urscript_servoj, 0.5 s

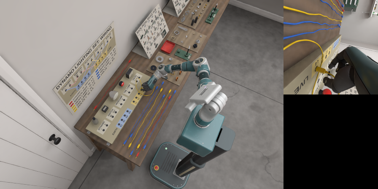R joints 41 64 -78 72 -19 48 -4, 524 -286 43, 75 33 -57, -42 91 -2, 13, tips 15 27 124, 15 67 125, 6 43 73, -10 41 62, -22 40 56. Torso joints 879. Base. Camera 161 444 1482, 21 -41 -89, -87 -49 2
servoj([0.7227, 1.1133, -1.3588, 1.2584, -0.3284, 0.8440, -0.0645])
rq_move(221)
set_thumb([0.015, 0.027, 0.124])
set_index([0.015, 0.067, 0.125])
set_middle([0.006, 0.043, 0.073])
set_ring([-0.010, 0.041, 0.062])
set_little([-0.022, 0.040, 0.056])
set_torso([0.879])
set_base([0.000, 0.000, 0.0000])

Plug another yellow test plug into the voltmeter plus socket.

servoj([1.0705, 1.1832, -1.5930, 1.4232, -0.9535, 0.9883, 0.2848])
rq_move(222)
set_thumb([0.015, 0.026, 0.124])
set_index([0.015, 0.066, 0.125])
set_middle([0.006, 0.044, 0.074])
set_ring([-0.010, 0.041, 0.066])
set_little([-0.021, 0.039, 0.059])
set_base([0.000, 0.000, 0.0006])
